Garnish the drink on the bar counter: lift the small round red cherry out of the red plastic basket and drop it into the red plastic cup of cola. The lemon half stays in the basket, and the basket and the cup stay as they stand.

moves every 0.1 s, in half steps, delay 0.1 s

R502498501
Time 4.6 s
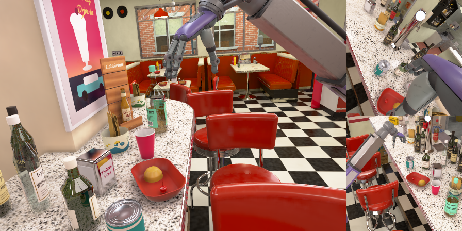C519 R510517384500600500408500460093t515490622i521603619m504605623r487605619l472601598e554481401

R499506502t500504500i500497501m500496500r500496500l500498501
R498516505502502501500t500507500i500494502m500493500r500493500l500495503
R491534509502504501500t500510500i500491503m500490500r500490500l500493504
R485552513504506502500t500510500i500490503m500489500r500490500l500493503
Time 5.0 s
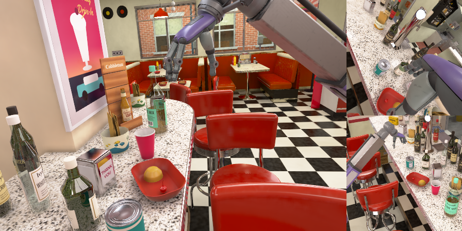C519 R510520385500600501408500461085t515497622i521597621m504598623r488598620l472597601e554484401

R479572517505508502500t500511500i500490502m500489500r500490500l501493503
R476588520505510502500t500505500i500498500m500499500r500495500
R472596523505512502500t501514500i500494501m500497500r500496500l500496502
R470600524508512501500t500499500m500497500r500499500l500502499
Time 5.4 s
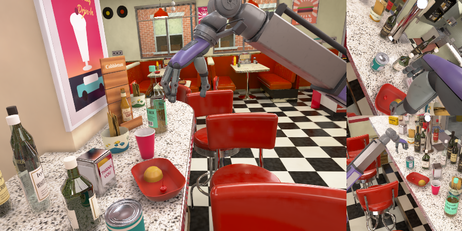C519 R504536388499600504406500467066t515509622i521589623m504591623r488589620l472589604e552499401

R470602524508512501500t500500499i500492501m500495500r500496500l500499500
R471602522507512503500t500499500i500497500m500495500r500496500l500497501
R472602523507512503500t500505500i500495500m500495500r500496500l500493502
R472602525507512503500t500508500i500500499m500495500r500496500l500493502
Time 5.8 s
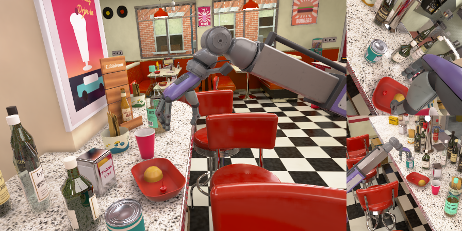C519 R498557393498600509403501475058t515510622i521582623m504584623r488585620l472586605e548516401

R472600523507512503500t500509500i500497500m500495500r500496500l500492502
R473592521507510503500i500498500m500495500r500495500l500494502
R477586518507510503500t500506500i500495500m500495500r500495500l501494501
R477576516505508502500i500497500m500495500r500495500l501498500
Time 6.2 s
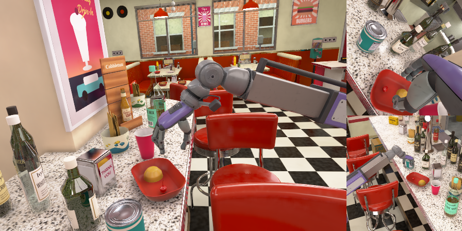C519 R493576397498599514402500482044t515520622i521579623m504578623r488579620l472578607e544533401

R483566514504508502500t500498500i500497500m500495500r500495500l500498500
R485556513504506502500t499499500i500496500m500497500
R489548510i500498500m500499500
R491538509502502501500t500507498i500496499m500498499
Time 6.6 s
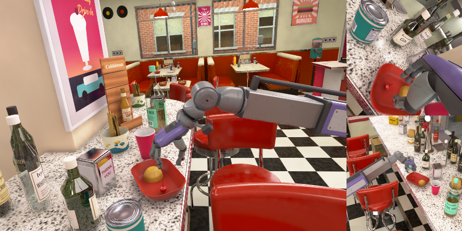C519 R489588399498599517401500486039t515520622i521574623m504573623r488574620l472576607e542544401

R494528508t500502500i500499500m500500499
R495518506t500501500m500501500l501498501
R498510504m500501501
Rl500499500
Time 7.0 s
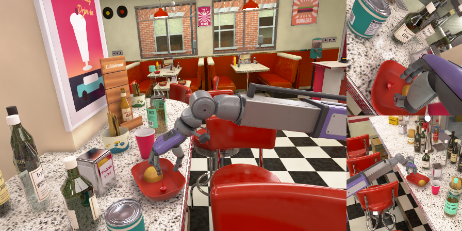C519 R488593400498598517401500487036t515522622i521573623m504574623r488574620l473574608e541548401

Rl500501500
R502498501
hold
hold
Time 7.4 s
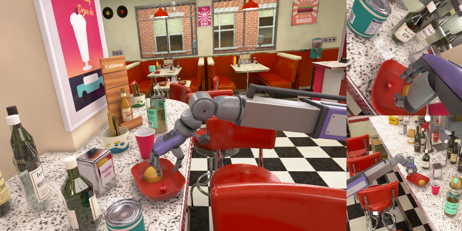C519 R488593400498598517401500487036t515522622i521573623m504573623r488574620l473575608e541548401

hold
R504496502
hold
hold
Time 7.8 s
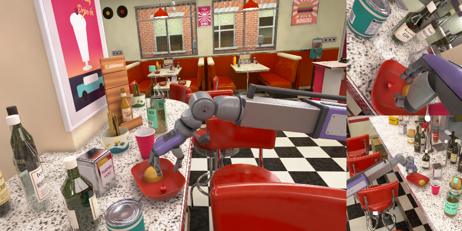C519 R488593401498598517401500487036t515522622i521573623m504573623r488574620l473575608e541548401

hold
R499510502
R495524502
R490540502
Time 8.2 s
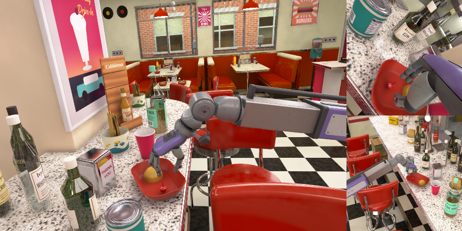C519 R487595401498598517401500487036t515522622i521573623m504573623r488574620l473575608e540550401

R487544501
R487544501
R488540501500498500500
R492534503
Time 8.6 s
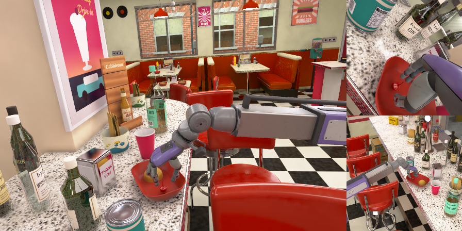C519 R485604401498598517401500487036t515522622i521573623m504573623r488574620l473575608e538557401

R495528502t500501500i500497500m500497500r500497500l500498500
R497518501t500502500m500498500r500496500l500497500
R497512501t500504499i500497499m500498499r500493500l500493500
R499506502t500502500i500496500m500497500r500497500l500497500
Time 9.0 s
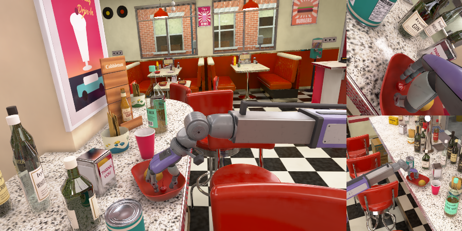C519 R483608401498598517401500486032t515524622i521570623m504571623r488570620l473571608e537561402

R499502502t500504500i500496500m500495500r500496500l500496500
R502500501m500495500r500494500l500495500
Rt500504501i500495500m500495500l500495500
R502498501t500504501i500495500m500495500r500494500l500495500
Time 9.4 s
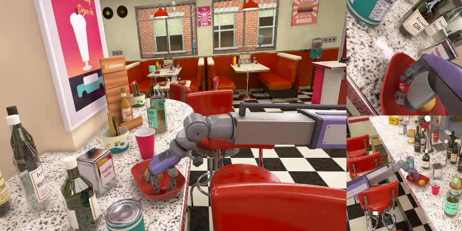C519 R483609401498598517401500486022t515528622i521566623m504565623r488563620l472565608e536562402

Rt500504500i500495499m500495500r500494500l500496500
Rt500506500i500495499m500495500r500494500l500496500
Rt500501499i500501500m500495500r500494500l500496500
Rt500504498i500501500m500499499r500499500
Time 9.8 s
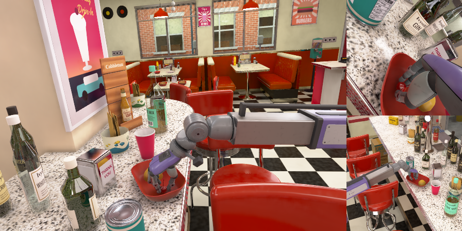C519 R483609401498598517401500486017t515530623i521562623m504560624r488556620l472560608e536561402

Rt500506498i500499500
Rm500499499
Rm500497499
hold
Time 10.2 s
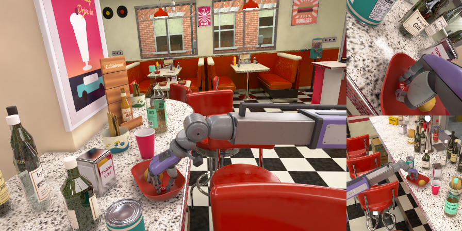C519 R483609401498598517401500486016t515531622i521563623m504562623r488556620l472559608e536561402

hold
hold
R504490500
R506482501
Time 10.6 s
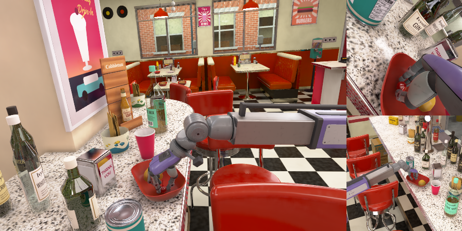C519 R483609401498598517401500486016t515531622i521563623m504561623r488557620l472559608e536561402

R511468500
R514460502
R515454500
R515454500
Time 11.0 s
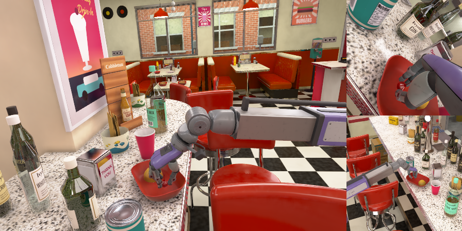C519 R485602401498598517401500486016t515531622i521563623m504561623r488557620l472559608e538555402

R511464500
R508474501
hold
R504494502
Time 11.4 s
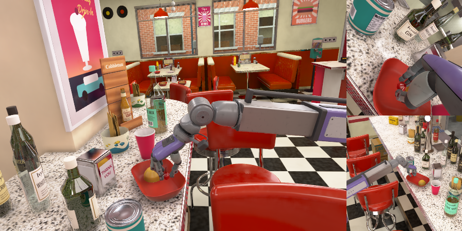C519 R487596401498598517401500486016t515531622i521563623m504561623r488557620l472559608e540551402

hold
hold
hold
R499490508
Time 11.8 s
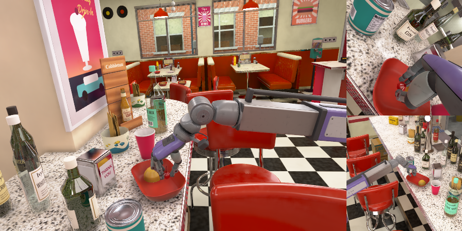C519 R487596401498598517401500486016t515531622i521563623m504561623r488557620l472559608e540551402

R494478519
R488464536499502502500
R483454552499504502500
R478446569500504504500
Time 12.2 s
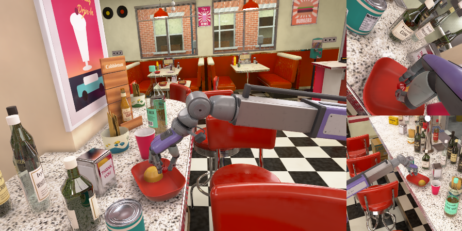C519 R485591407497599517401499487016t515531622i521563623m504561623r488557620l472559608e538546407

R471444584500504504500
R467446595499506506500
R465450598499506506500
R465456603499506506500
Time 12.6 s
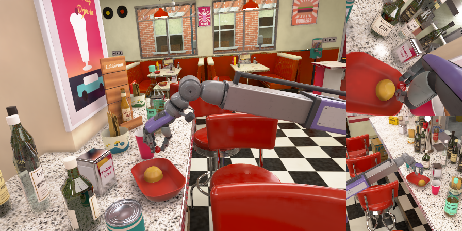C519 R478581424495598517401496491016t515531622i521563623m504561623r488557620l472559608e533538421

R465462603499506506500
R467472599500506504500
R467480595502506505500
R470490587502504505500
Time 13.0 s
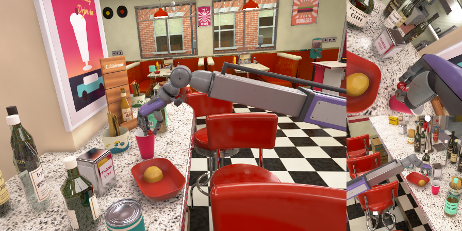C519 R471575443492598517400493494016t515531622i521563623m504561623r488557620l472559608e526534437

R474498578500504504500
R479506567500504504500
R481510557
R487514544501502503500
